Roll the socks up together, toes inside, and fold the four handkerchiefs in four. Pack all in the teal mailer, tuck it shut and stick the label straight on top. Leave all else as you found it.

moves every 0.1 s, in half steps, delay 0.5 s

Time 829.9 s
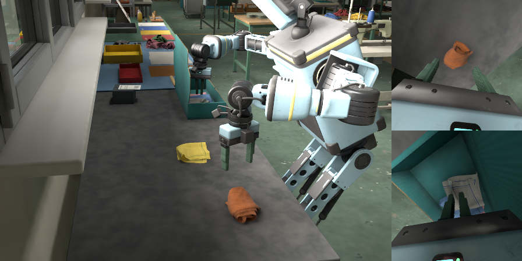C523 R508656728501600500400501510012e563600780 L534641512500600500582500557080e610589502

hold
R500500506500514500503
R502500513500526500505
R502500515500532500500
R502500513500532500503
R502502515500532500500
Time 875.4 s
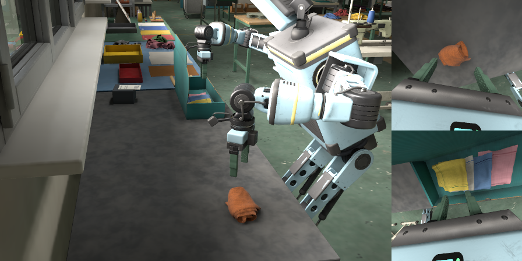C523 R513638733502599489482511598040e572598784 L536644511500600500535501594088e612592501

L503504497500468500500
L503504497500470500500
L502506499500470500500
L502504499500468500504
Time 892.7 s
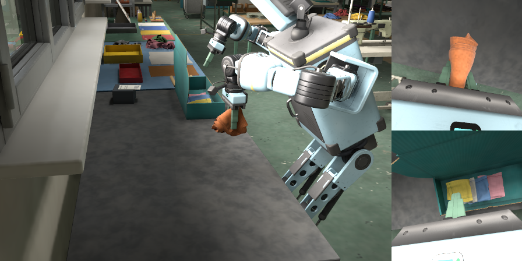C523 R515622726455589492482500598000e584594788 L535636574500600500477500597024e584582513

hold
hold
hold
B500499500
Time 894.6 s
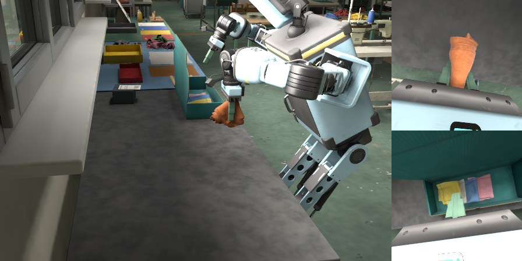C523 R514621742454588492482500598000e585594803 L534635592500600500482500598024e580581530

B494464500
B493463500
B493462500
B493462500
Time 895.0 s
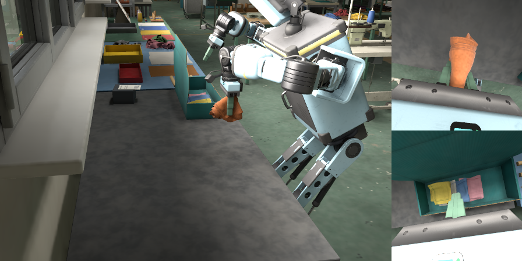C523 R514621755454588492482500598000e585594816 L534635606500600500482500598024e580581542

B493461500
B493461500
B493460500
B493460500
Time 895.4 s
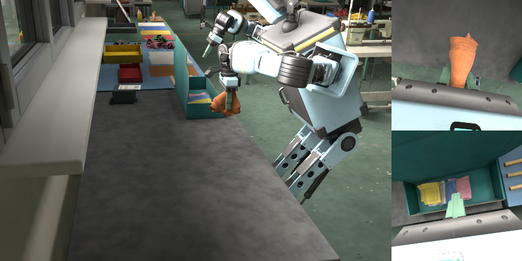C523 R514621771454588492482500598000e585594831 L534635622500600500482500598024e580581558

B493460500
B493460500
B493461500
B493462500
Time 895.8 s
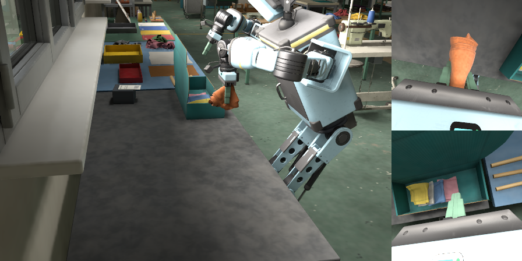C523 R514621790454588492482500598000e585594853 L534635641500600500482500598024e580581580

B494462500
B494463500
B494464500
B494465500
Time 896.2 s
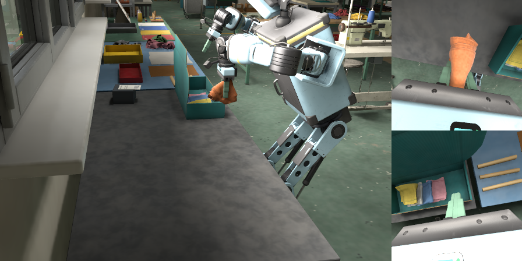C523 R514621808454588492482500598000e584594871 L533635659500600500482500598024e580581598

B494467500
B494469500
B495471500
B495472500
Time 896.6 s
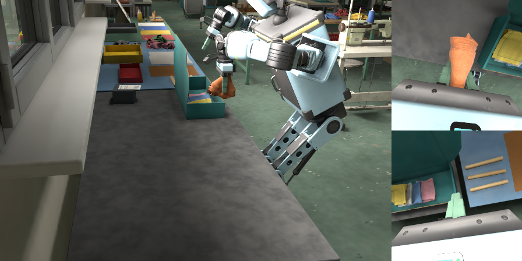C523 R513621823454588492482500598000e584594883 L533635674500600500482500598024e579581610

L498500499 B495474500
B496476500
B496478500
B497481500
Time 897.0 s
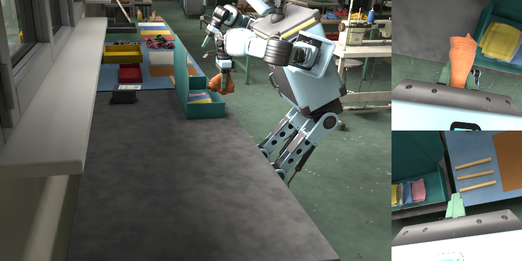C523 R513621839454588491482500598000e584594901 L533635689500600500482500598024e579581628

B497483500
B497485500
B498488500
B499491500
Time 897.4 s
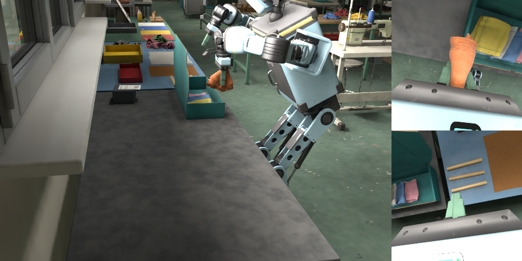C523 R513621848454588491482500598000e584594910 L533635699500600500482500598024e579581637

B499494500
B499496500
hold
hold
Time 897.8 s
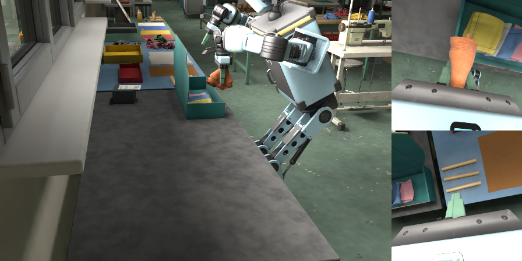C523 R513621856454588491482500598000e584594917 L533635707500600500482500598024e579581644

hold
hold
hold
L498500506
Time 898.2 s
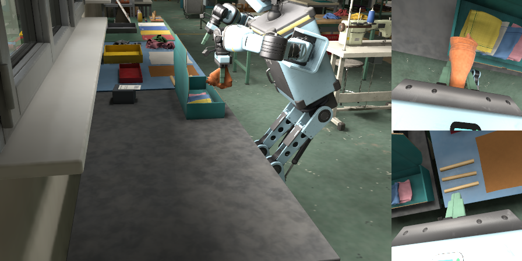C523 R513621858454588491482500598000e584594921 L533635709500600500482500598024e579581648

L488502528502500501500
L477504552
L471506564504500501500
L470506566
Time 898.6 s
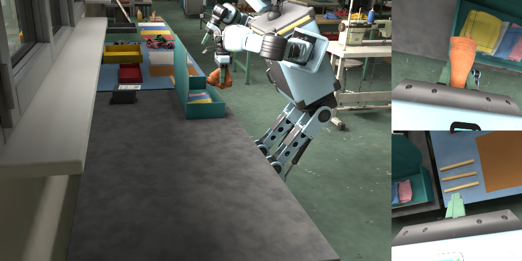C523 R513621858454588492482500598000e584594920 L533635709500600500482500598024e579581647

L471506564504500501500e453496547
L473506565506502502500e457498546
L473506565e459498548
L471506564504500501500e461502547
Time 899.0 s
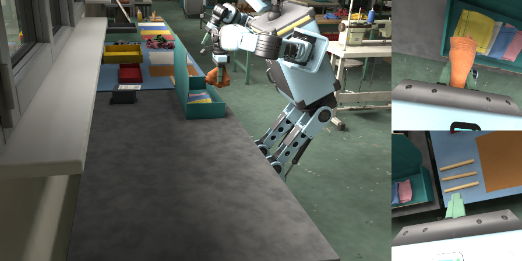C523 R513621858454588492482500598000e584594920 L529636716500600501482499598024e574581651

L471504564504500501500e462502551
L471506564504500499500e464504552
L471506564506500502500e466502553
L473506565
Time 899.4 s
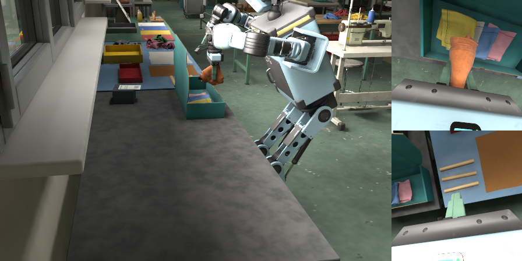C523 R513621858454588492482500598000e584594921 L523637731499600504482496598024e564581661

L477510564504500501500
L481512565504500501500
L483514566506500502500
L483516566
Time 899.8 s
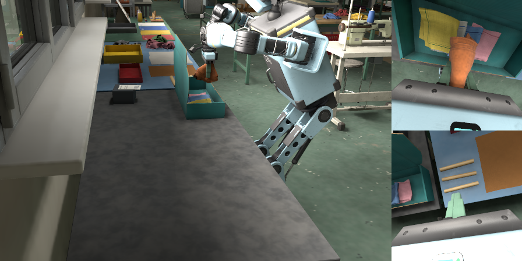C523 R513621858454588492482500598000e584594920 L516638745499600507482493598024e555581672

L483516564504502501500
L483514566506502502500e484508554
L483514566
L482514563504500501500
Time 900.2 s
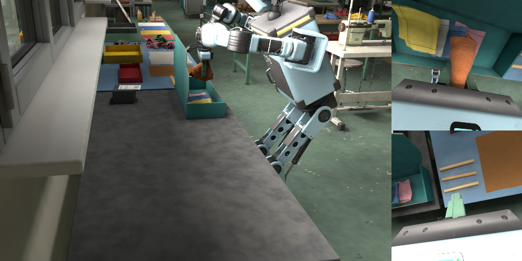C523 R513621858454588492482500598000e584594921 L512641759498600509482490598024e549583684

L483516564504500501500
L483516566503500503500
L483516566506500502500
L485512560e498510558
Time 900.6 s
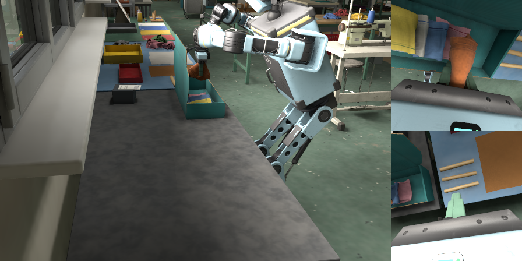C523 R513621858454588492482500598000e584594921 L508644773498599513483487598024e545586696

L489508536
L496502513501500502500
hold
hold
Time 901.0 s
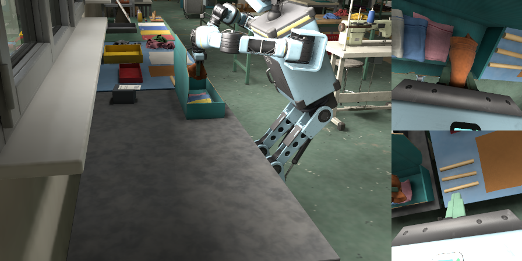C523 R513621858454588492482500598000e584594920 L503648789498599516482484597024e542591713

hold
hold
hold
hold
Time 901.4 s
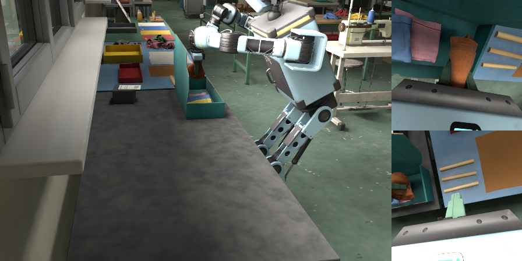C523 R513621858454588492482500598000e584594920 L502649794497599517483483597024e542591718

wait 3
L499520504
L496542507
L496552507
L494548507
L494548507
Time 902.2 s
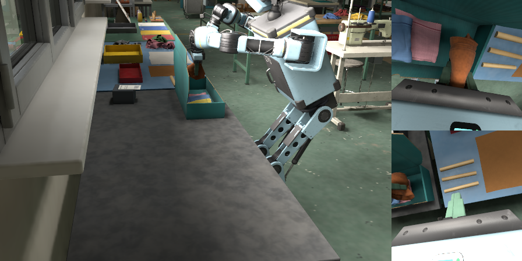C523 R513621858454588492482500598000e584594921 L502649794497598517483483597024e542591718

L496548507
L498540508
L499530504e502510507
L499526504
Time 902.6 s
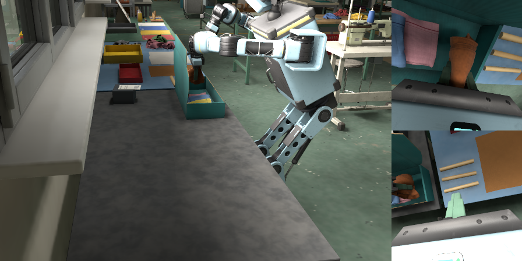C523 R513621858454588492482500598000e584594921 L501657795497599517482483597024e542595719

L499526502
L501528504
L499524504
L499514502
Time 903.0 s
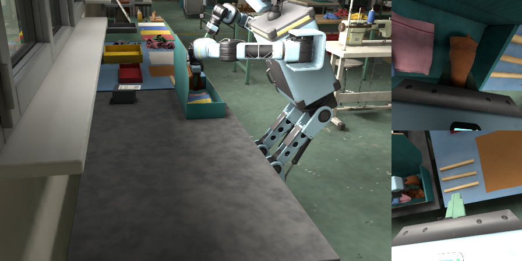C523 R513621858454588492482500598000e584594921 L500667796497599517482483597024e542602723

hold
hold
L501500498500500500506
hold
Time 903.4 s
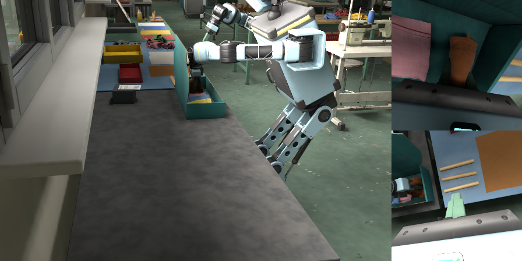C523 R513621858454588492482500598000e584594921 L500673797497598517482483597024e543605724

hold
hold
L500500500500500500507
hold
L500500500500500500507
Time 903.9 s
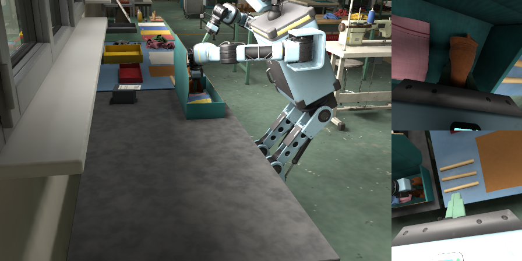C523 R513621858454588492482500598000e584594921 L500674797497598517482483597029e543605724

L501500498
L501500498500500500507
L499500498
L499500498500500500508
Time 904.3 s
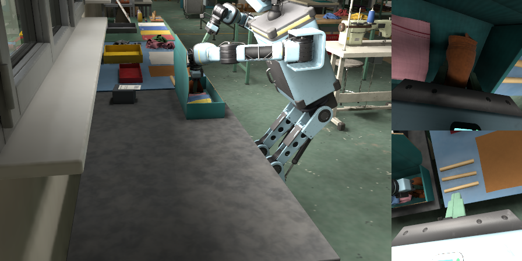C523 R513621858454588492482500598000e584594921 L500674797497598517482483597037e543605724

L501500498
L501500498500500500507
L501498498
L501498498500500500507
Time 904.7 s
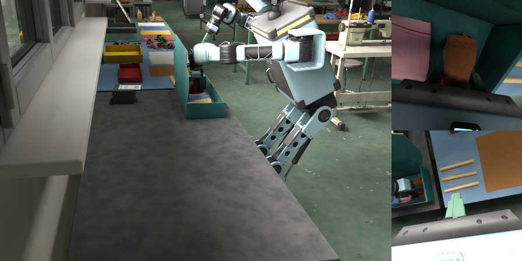C523 R513621858454588492482500598000e584594921 L500674797497598517482483597051e543605724

hold
L501500498500500500507
hold
L501500498500500500507
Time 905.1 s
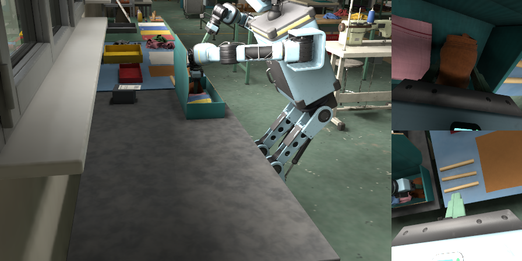C523 R513621858454588492482500598000e584594921 L500674796497598517482483597066e542605723

L501500498
hold
hold
hold
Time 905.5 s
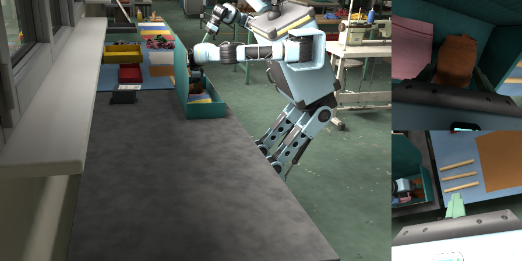C523 R513621858454588492482500598000e584594921 L500673796497598517482483597080e542605723

hold
hold
hold
hold
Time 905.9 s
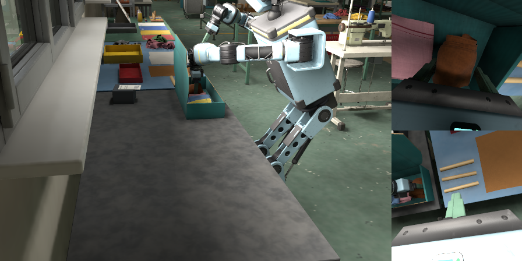C523 R513621858454588492482500598000e584594921 L500673796497598517482483597087e542605722

L501498496500500500506
L502498494500500500513
L500498492
L500496492
L500482492
L502470492
L502464492
L502462492e496472491
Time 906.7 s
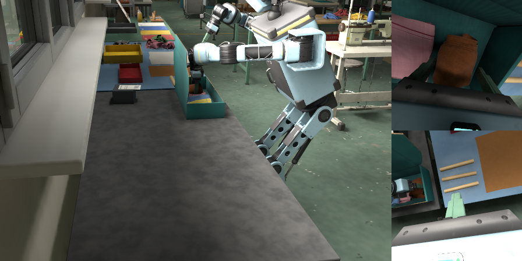C523 R513621858454588492482500598000e584594921 L501673795497598517482483597100e542605721

L500462492
L500460492500500500495
L502450492498500501500
L500438492494500505495
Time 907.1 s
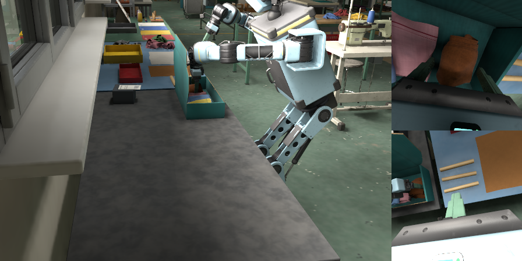C523 R513621858454588492482500598000e584594921 L501670793497598517482483597100e542603719

L500432492494500507500
L503436488494500507490e504450493
L513448477492500506500e506454481
L521460464489498509490
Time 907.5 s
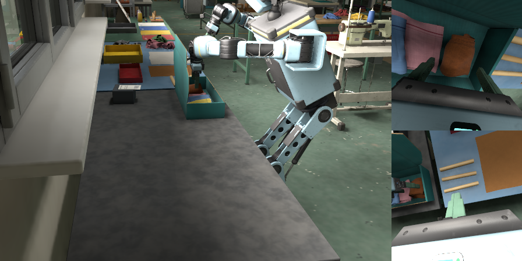C523 R513621858454588492482500598000e584594921 L501661792497598517482483597095e542597716

L522466459488498511500
L524466459489498509489
L524468459489498509500
L524468459489500509491
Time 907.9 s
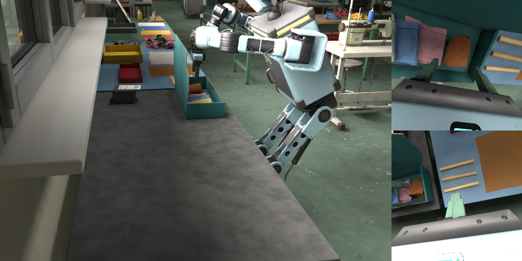C523 R513621858454588491482500598000e584594921 L502647789492599513483486598080e542588715

L525466457488500511500
L523468463489498509500e515462477
L515480477493498504500e512470489
L505494491498500501500e503492497
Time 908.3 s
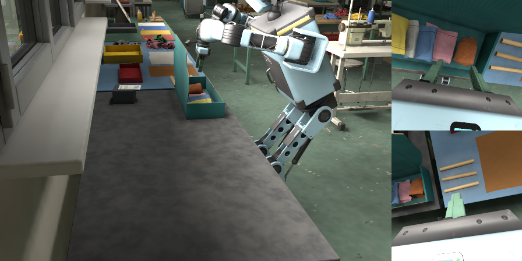C523 R513621858454588491482500598000e584594920 L507638780484599504482493598059e545578706

Le500500500
hold
hold
R494496498499490502510 L505492470501508504500
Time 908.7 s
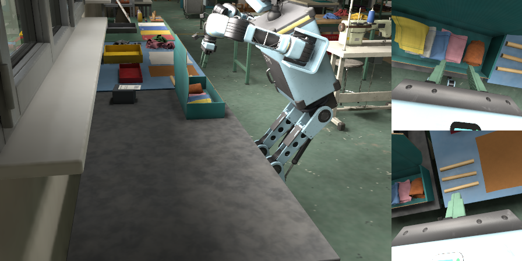C523 R513621858454588491482500598000e584594920 L512631772476597496482500598050e547571701

R486494498499480504509 L509486440502516509497
R483492495498478506500 L511484426501520511500
R483494495496478505505 L511484428499520510497
R484494497496476505500 L510484430499520510500e538494419
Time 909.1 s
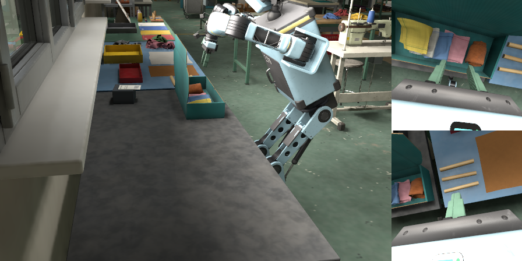C523 R513621858454588492482500598000e584594921 L512631771476597496482500598050e548571700

R484494499498476506505 L510484430501520511500e544496419
R484492497498478506500 L511484428502518509500
R485492496499478504504 L511484426500518508500
R484494497499478504500 L511482428501520511500
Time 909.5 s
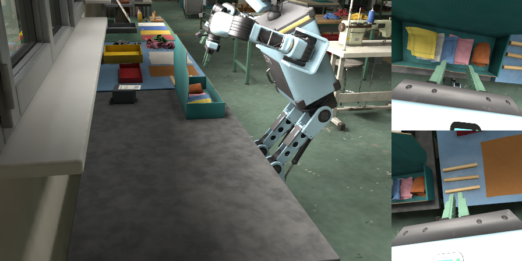C523 R511620857453587485471500596008e585594921 L514629761471596499492499600047e551570688

R484494497496478505504 L510482430501520511496
R485494496496478505500 L512484429499518510500e566514432
R484494497498476506505 L512484429499518510495e571514435
R484494497498476506500 L510484430502520509500e574520440
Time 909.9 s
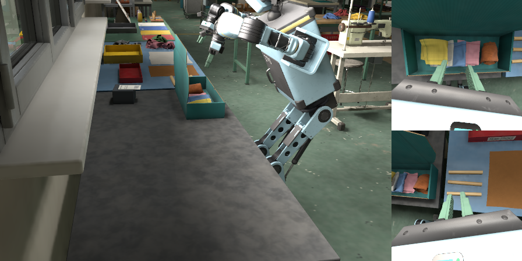C523 R507619857453585474453501588022e586594921 L517625743463593505509498600045e563571666

R485494496496478505500 L508486429502520509500
R481496488497476503500 L502488430504524509500
R474496482495474503503 L492490433505528510500
R471498479495474503500 L486494433506530508500
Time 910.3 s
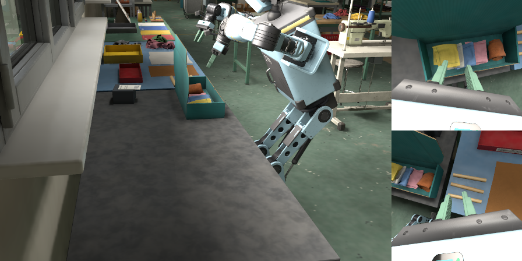C523 R504617856455583466440501580026e585594921 L519622730457590511522499598041e574573654

R471498479495474503500 L486494433506530508500
R473496480493474504500 L488492434508530509500
R473496478493474504503 L488492434506530508500
R473496478495474503500 L488492434506530508500
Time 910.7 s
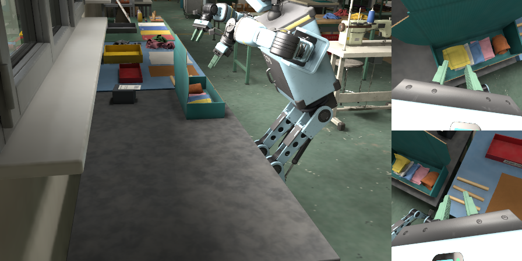C523 R500616855460580456427500568031e582594920 L521618715453586520537500593040e591579641

R473498480495474503500 L488494434506532508500
R473498480495474503500 L488494434506532508500
R475496480493474504503 L490494435508530509500e505506497
R475496480493474504500 L490494435508530509500e501504498
